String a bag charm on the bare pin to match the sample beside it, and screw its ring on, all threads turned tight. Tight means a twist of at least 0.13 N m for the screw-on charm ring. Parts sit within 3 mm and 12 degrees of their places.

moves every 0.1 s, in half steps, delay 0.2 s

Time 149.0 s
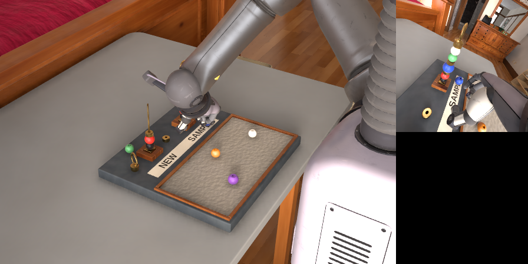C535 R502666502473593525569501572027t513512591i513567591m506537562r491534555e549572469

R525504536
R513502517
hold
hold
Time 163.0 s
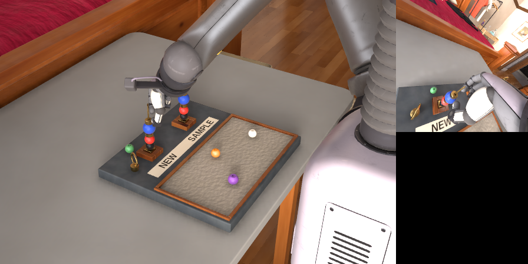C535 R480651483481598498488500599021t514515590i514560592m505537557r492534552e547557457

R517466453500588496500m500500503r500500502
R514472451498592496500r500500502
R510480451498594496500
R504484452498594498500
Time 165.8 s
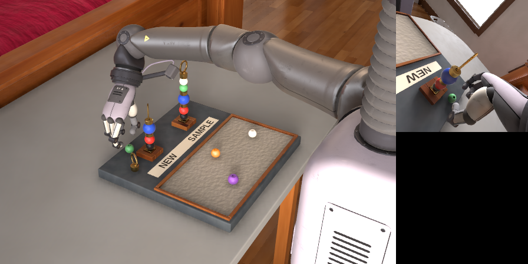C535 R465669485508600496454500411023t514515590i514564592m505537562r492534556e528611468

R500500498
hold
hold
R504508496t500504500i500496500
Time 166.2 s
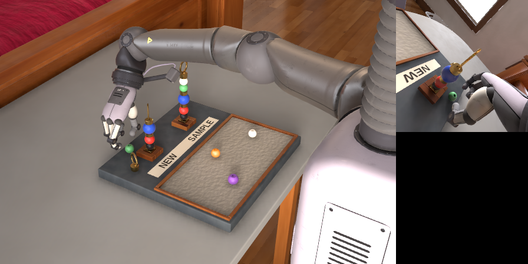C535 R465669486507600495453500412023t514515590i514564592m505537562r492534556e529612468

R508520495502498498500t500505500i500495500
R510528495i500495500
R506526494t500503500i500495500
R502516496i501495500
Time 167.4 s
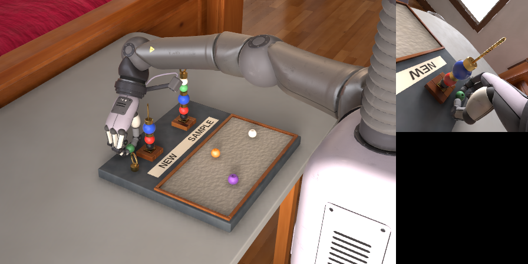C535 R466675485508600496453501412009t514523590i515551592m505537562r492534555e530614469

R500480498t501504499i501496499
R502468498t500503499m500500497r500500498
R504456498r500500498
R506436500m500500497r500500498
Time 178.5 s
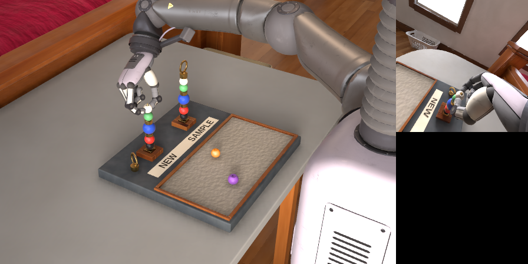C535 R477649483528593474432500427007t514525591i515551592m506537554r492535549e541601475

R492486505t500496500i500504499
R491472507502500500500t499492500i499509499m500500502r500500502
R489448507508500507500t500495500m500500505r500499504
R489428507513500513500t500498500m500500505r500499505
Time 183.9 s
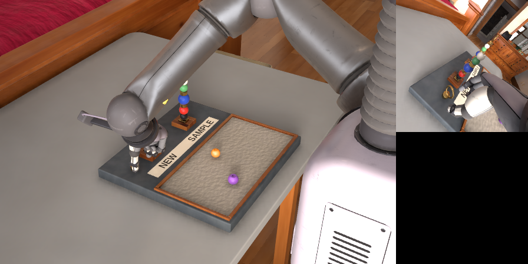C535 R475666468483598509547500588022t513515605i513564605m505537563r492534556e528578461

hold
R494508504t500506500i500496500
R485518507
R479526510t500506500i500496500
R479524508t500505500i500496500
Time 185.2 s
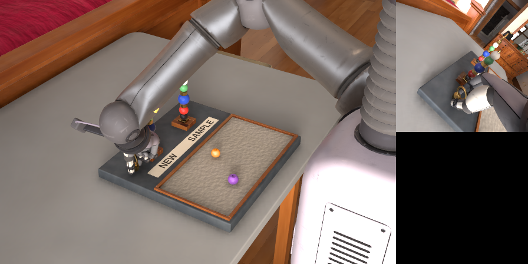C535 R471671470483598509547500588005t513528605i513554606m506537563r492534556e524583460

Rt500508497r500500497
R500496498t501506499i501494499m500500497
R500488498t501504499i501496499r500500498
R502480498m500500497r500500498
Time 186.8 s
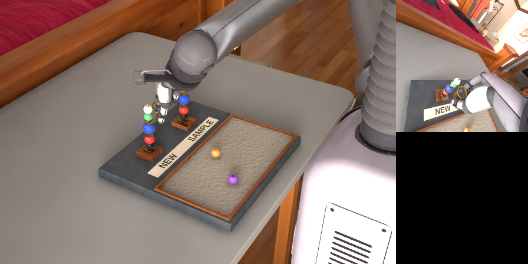C535 R484643478482598493469501595004t512529604i513553605m506537555r492536549e567568470

R477488534502470500500
R481494517
R490496503500494500500
hold
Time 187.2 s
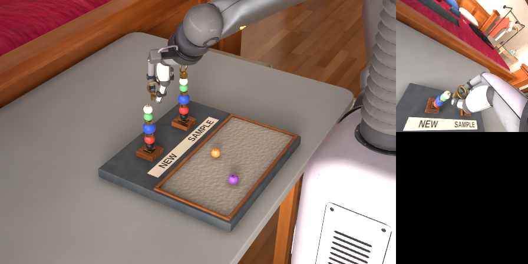C535 R480640485483598490448500586004t512529605i513553606m506538553r492536548e571571472

hold
hold
R492502493500494500500
R487504489500488500500
R485506487500488500500
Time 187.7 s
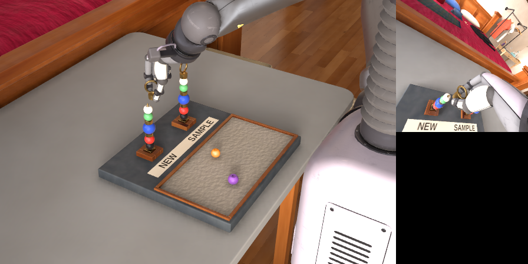C535 R480640485484598489447500585004t512529605i513553606m506538553r492536548e571571472

R489504489502490500500
R492504493
R496506496
R500508498
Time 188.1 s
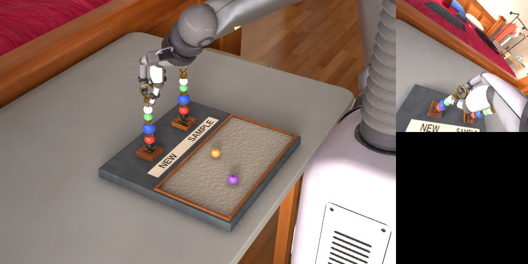C535 R477641483484598489442500581004t512529605i513553606m506538553r492536548e569571472

R500508498500502500500
R500506498500512500500
R500502498500526500500
R500502496500550500500
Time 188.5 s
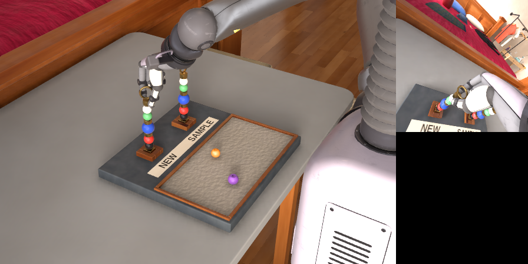C535 R477642483484598489443500582004t513529605i513553606m506538553r492536548e568571472

R500502496500574500500
R500502494498600500500
R500502494500620500500
R498502494500632498500
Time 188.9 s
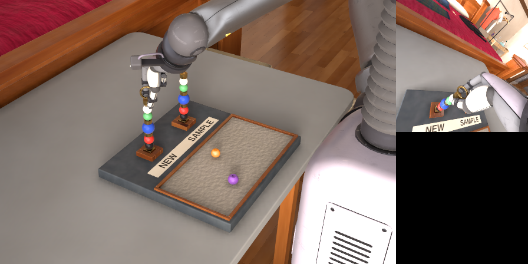C535 R477642483481598495479500598004t512529605i513553606m506538553r492536548e559567469

R497502492500636498500t503508497i501492497r500500499
R497502492500638500500
R497502492500636500500
R497502492500634500500
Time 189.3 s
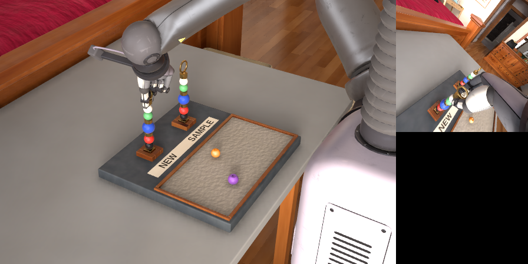C535 R477642483484598510556501583004t512529604i513552605m506538553r492536547e539567461

R494500494500626498500
R494500494500608498500
R496500496500584500500
R498500496500550500500
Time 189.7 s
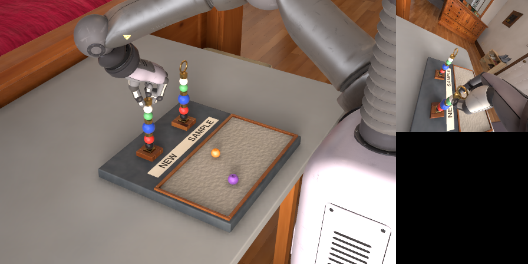C535 R477643483496598519598500520004t513529604i513552605m506538553r492536547e525576457

R500500498500524500500
hold
hold
hold
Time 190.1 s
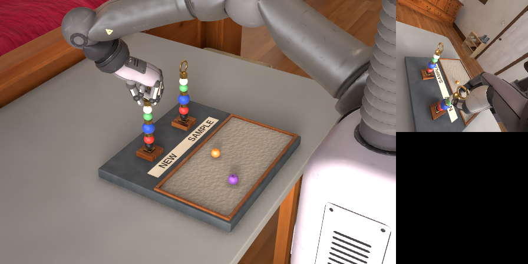C535 R477643483500598519600500498004t513529604i513552605m506538553r492536547e521580456

Rt502507499i501495499
Rt501497501i499505501m500500501r500500501
Rt501484502i499521502m500498503r500499503
Rt500471501i499527501m500497505r500499504
Rt500466498i501529497m499500505r500500505
Rt499476497m499500505r500499505
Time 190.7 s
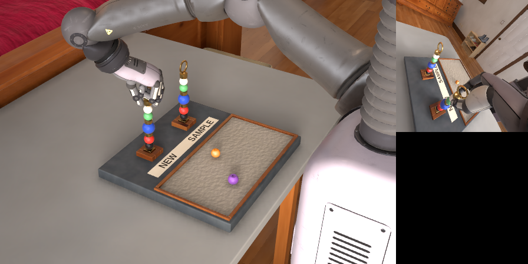C535 R477643483500598519600500498019t513520606i512566607m506537555r492535549e521580456

Rt500487497m500501505r500499504
Rr500499503
hold
R500498496t500506501i500496500
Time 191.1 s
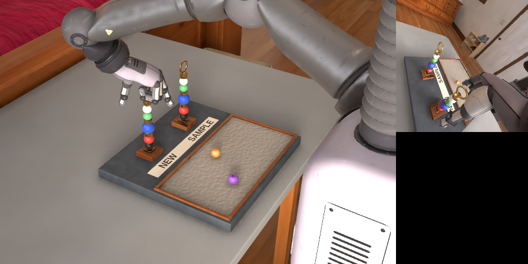C535 R477643483500598519600500498057t513491604i513585605m505536562r492534554e521580456

R501496490t500511498i500490494
R499488484500498500500t500514492i500490490
R497470480498490502500t500513487i500492487
R497450480498476502500t500510489i500492490
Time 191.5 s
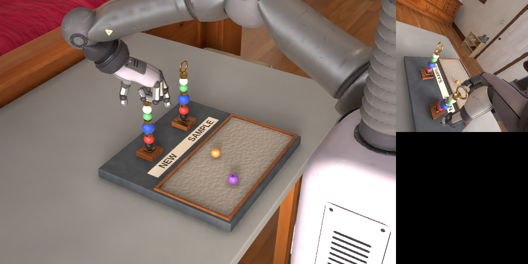C535 R477642482500598519600500498041t513502602i513573602m506537563r492534555e522580456

R497432486496454504500t500510494i501490495e525442488
R496420494494436504500t500510498i501490498e537430485
R496418502492422501500t500504499i500498499m500500499e549432490
R498422506490416501500i500497500m499500500e556442500
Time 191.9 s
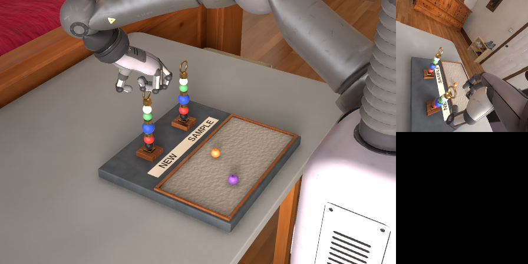C535 R476632479494599516598502522022t513515591i514563592m506537563r492534555e526571454

R497426510490414499500t500501500
R497430514490414499500
R499434516492416499500t500499500
R503446520492418497500t500502499i500496499m501500499r500500499
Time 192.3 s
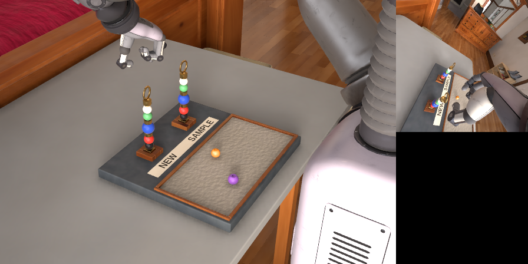C535 R475619481488599505574505567018t513517591i514560592m505537562r492534555e536561455

R508476521492424495500i500500499m501500500r500499500
R515512517492426495500i500501500
R515542511492424495500
R514560505494420494500
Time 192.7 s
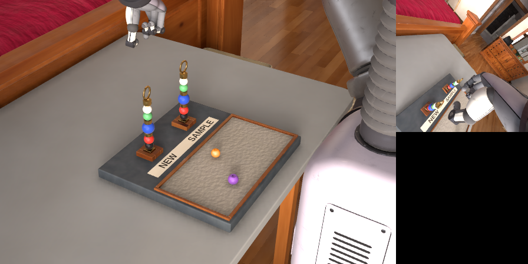C535 R476614484490599495534508594016t513519590i514559591m505537562r492533555e548560460

R508570499495416492500r500501500
R504574494495418492500
R501570492496432494500
R499560492498448494500
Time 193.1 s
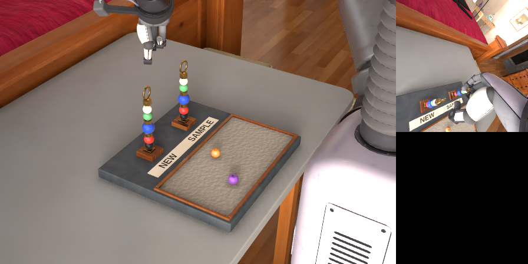C535 R478625485499599488485512598016t513519590i514560592m506537562r492534555e557565467

R495544492500466496500
R495528492500478498500
hold
R498504496
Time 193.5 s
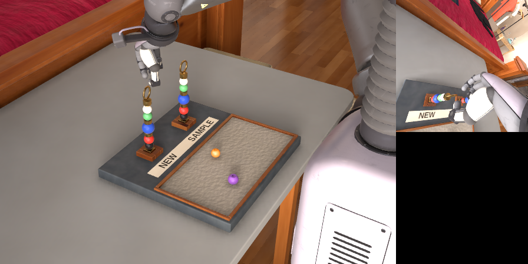C535 R478634484505599488461513591016t513519590i514560592m506537562r492534555e559569470

hold
hold
hold
R500500500500492500500t501503501i500496500
R498504500500484500500t501509501i500495500
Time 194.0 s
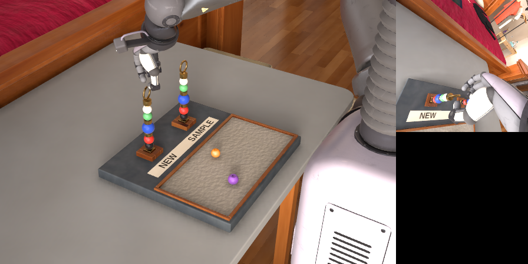C535 R478635483505599488459513590016t513519590i514560592m506537562r492534555e559570470

R498510498500478500500t501504500i501495500
R498514498500478500500i501495500
R500514498500478500500t500500499i500495500
R500512498500484500500t500501500i500496500
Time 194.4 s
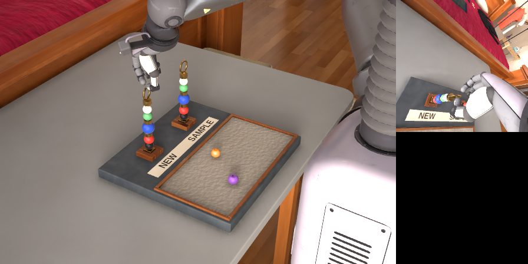C535 R477637484507599488450513585008t514525590i515554592m506537562r492534555e560571471

R500508498500514500500t500502500
R502504498500554500500t500503500
R502500496500594500500t500500499i500498499
R502498496500622500500t501502499i501496498m500500498r500500498
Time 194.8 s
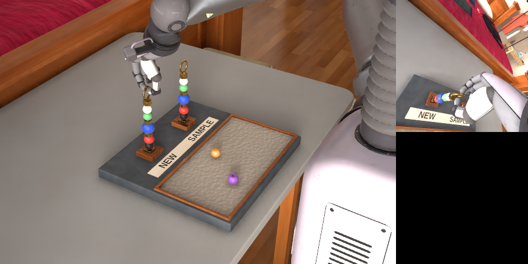C535 R478639484506599488455514588005t514526590i515550592m506537562r492534555e559571471

R502498496500636500500t500499500i500499500m499500500r500499500
R500498494500642500500t500502499i500498499m500500499r500500499
R500498494500642500500t501504499i501497499m500500497r500500498
R501498492500642498500i501496498m500500497
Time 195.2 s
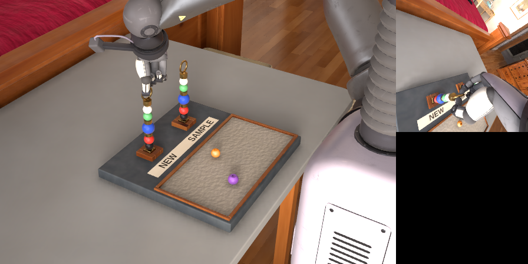C535 R478639483495599486530514594004t514526590i515549591m505536562r492534555e545568465

R500498494500642498500t501505499m500500497r500500498
R498498494502642498500t501503499i500497499m500500497r500500498
R498498494502640500500i500499500r500500498
R498498494502640500500t501501500r500501498
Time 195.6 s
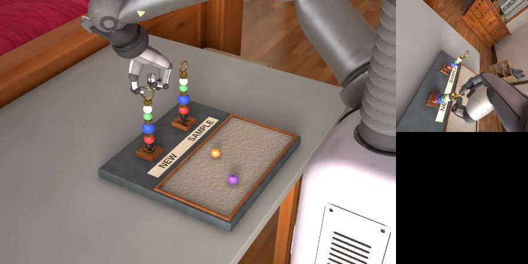C535 R477639483487599494592514537000t514529590i516547590m505537557r492534552e532573461

R498498496500640500500r500501499
R496498496500642500500t500500501i499500500m500500501r500500501
R496498498500642500500t500499500m500500502
R496498498500638500500m500500503r500500502
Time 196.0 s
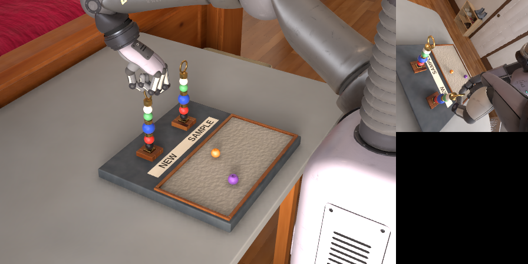C535 R476639483487599506588514455000t514529590i516547591m505537556r492535551e527581462

R498498498500624500500r500500502e545512539
R500498498500600500500m500500502
R500498498498564500500e538510529
Rm500500502r500500501
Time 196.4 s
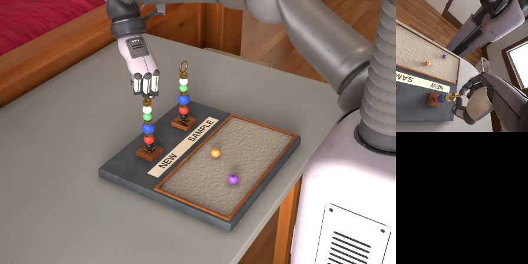C535 R476639483495599513532514406002t514528590i515547591m505536559r492534553e534583467

Ri500500501
hold
hold
R502498498502476500500i500501500
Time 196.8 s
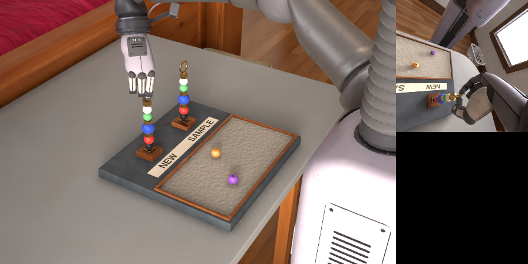C535 R476639483497599513519513403002t514528590i515547592m505536561r492534554e536584469

R502498498502452500500t501500501i500502500m500500501r500500501
R502498496502434500500i500504500
R500498496500436500500i499504500r500499501
R500498496500474500500
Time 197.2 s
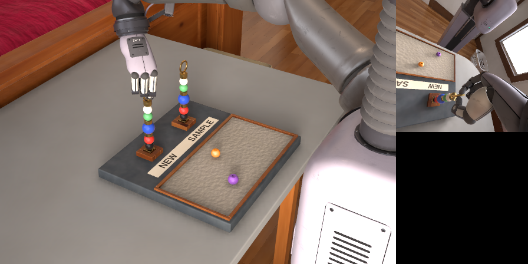C535 R476639483494599513540514410003t515528591i516550592m505536562r492534554e533584467

R500498498500520500500r500500501
R500498500500566500500
R500498500500590500500
R498498500500600500500e561504537
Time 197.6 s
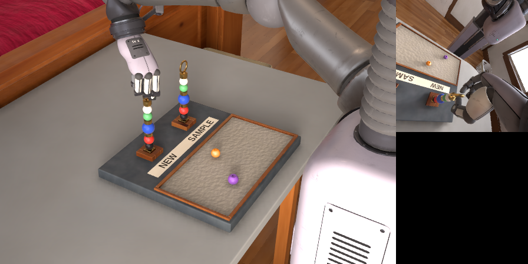C535 R476639483494599513539514409004t515527591i515552592m505536562r492534556e533584467

R498498498500600500500
R498496500500590500500i500499500
R500496498500574500500t500500499
R500498498500546500500
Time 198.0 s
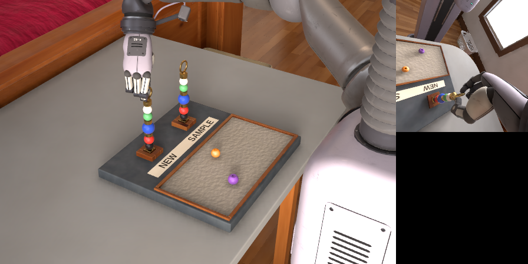C535 R476639483503599514481514403005t514527591i515552592m505536562r492534556e544584473

R500498498500522500500i500499499
hold
hold
hold
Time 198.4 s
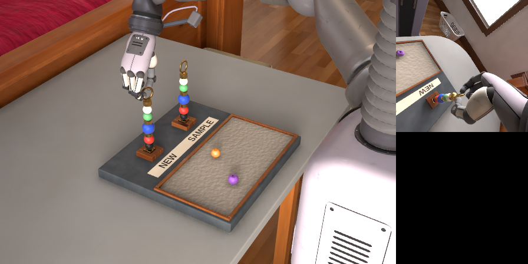C535 R476639483506599513462514409005t514527590i515552592m505536562r492534556e548583474

R500492496500470500500
R502488496500438500500t501501500
R502484494500402500500
R502484494500378500500
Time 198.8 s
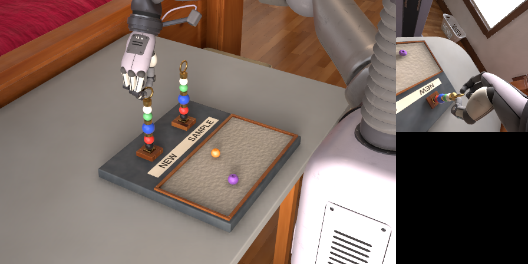C535 R476638483503599514476514404004t514527590i515552591m505536562r492534556e545583473

R502484494500364500500
R502486494500358500500
R504490496500358500500
R504496496500358500500
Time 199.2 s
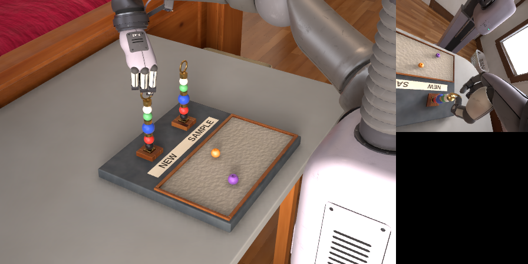C535 R476636483492599512551514415004t515527590i515551591m505536562r492534556e532585467

R504498498500358500500e490462475
R504498498502358498500
R504496500502358498500
R504496500500358498500
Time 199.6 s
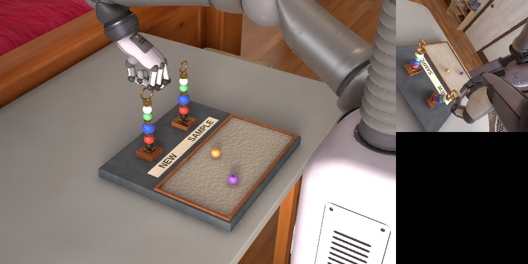C535 R477636483486599502598514484004t515527590i515551591m505536562r492534556e530580463

R504498502500358500500e551460514
R502498502500358500500
R502504502500358500500
R500510500500362500500
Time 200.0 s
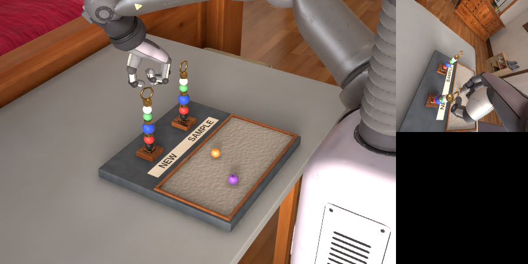C535 R477635483489599491575514565004t515527590i515551591m505536562r492534556e538573465

R500516500500378500500
R498516498500406500500
R500512498500468500500
R500504496500532500500
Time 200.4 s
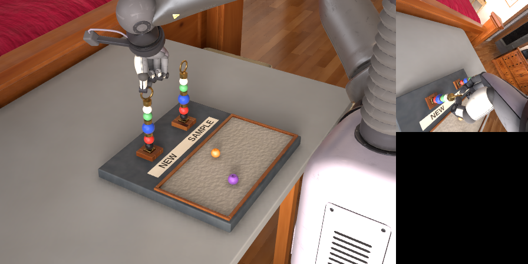C535 R478638483498599486510514599004t515527590i515551591m505536562r492534556e550573470

R500500496500588500500
R498500494500620500500
R500500494500636498500
R500500494500642498500i500500501
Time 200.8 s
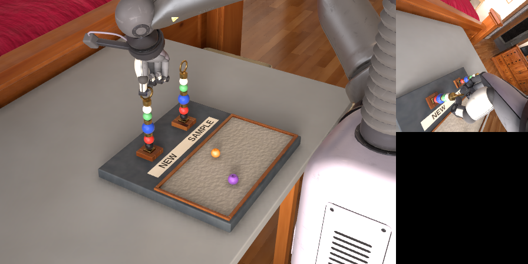C535 R477639483493599487545514588004t515527590i515551591m505536562r492534556e543573468

R498498494500642500500i500501501
R498498494500642500500
R498498494500640500500
R498500494500640498500
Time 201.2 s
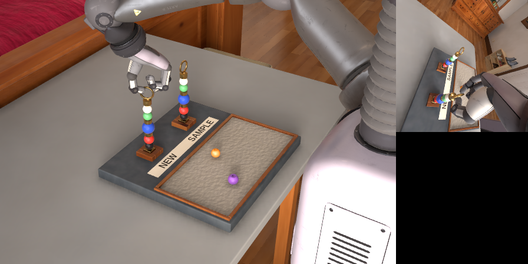C535 R477639483486599496596515523004t514527590i515552592m505536562r492534556e532578464

R496500496500642500500
R496500496500642500500t500499500
R496498498500642500500
R498498500500642498500
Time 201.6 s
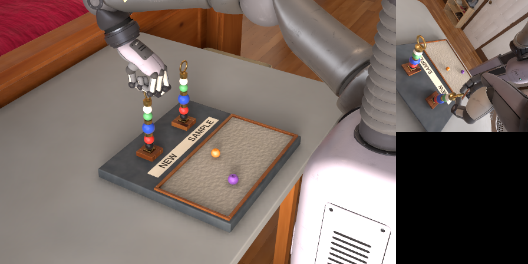C535 R476639483488599508579514441005t514527590i515552592m505536562r492534556e529584464

R498498500500642498500i500500499e565500539
R498498500500638500500t501501500e585498544
R498498500500624500500
R498496500498600500500i499499500
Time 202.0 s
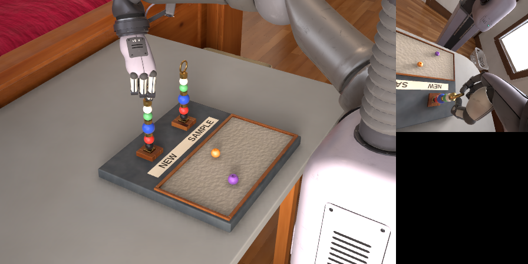C535 R476639483499599514507514401005t514526590i515552591m505536562r492534556e539584471

R498496498498564500500t501501500i500498500
Rt501504498i501496498m500500498r500500498
R500498498t501503499i501497499m500500497
Ri500499499r500500497
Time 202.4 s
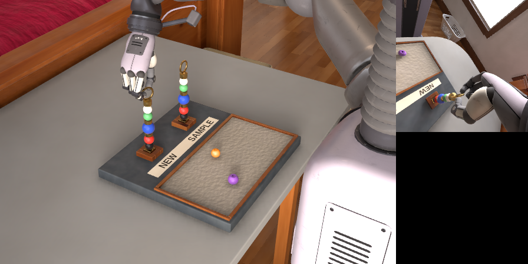C535 R476639483506599512462514409004t514527590i515551591m505536561r492534555e548583474

Rm500500498
R502498496502494500500i500499500m500500498r500500498
R502494496502470500500r500501498
R502490496502438500500t500501500
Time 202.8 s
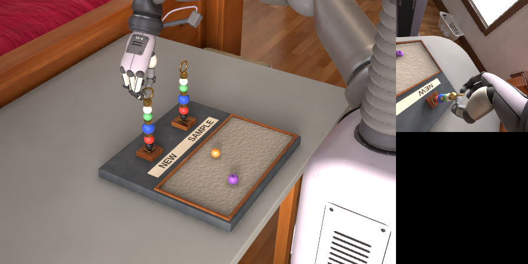C535 R476639483505599513462514409003t515528590i515551591m506536558r492534552e548583474

R500486496500404500500
R502484494500378500500t500499500i500501500m500500501r500499501
R502484494500364500500t500498501i499502501m500500505r500499504
R504486494500360500500r500499504
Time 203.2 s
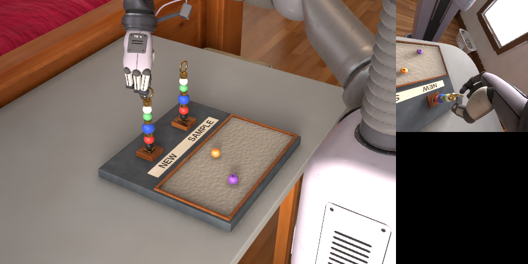C535 R476637483498599514511514402002t515529590i515550591m505536558r492535551e538585471

R504490496500380500500
R502494496500426500500
hold
hold
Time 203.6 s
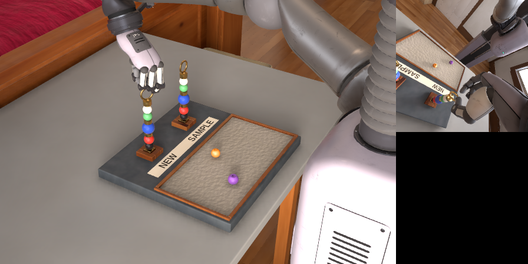C535 R477636483489599509573514433004t515527591i515552592m506536562r492534555e530585466

hold
R502498498500466500500
R502498496502430500500
R502498496502392500500e497462482
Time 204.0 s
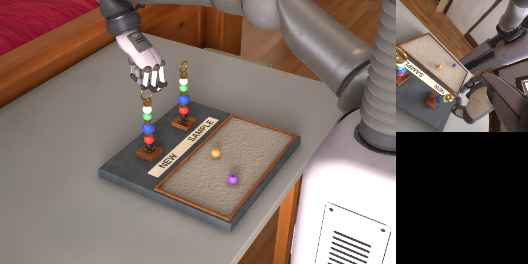C535 R477636483488599508578514439004t515527591i515552592m506536562r492534555e530585465

R502498498502374498500
R504496500502364498500e521448490
R504498500500360498500
R504498502500358500500
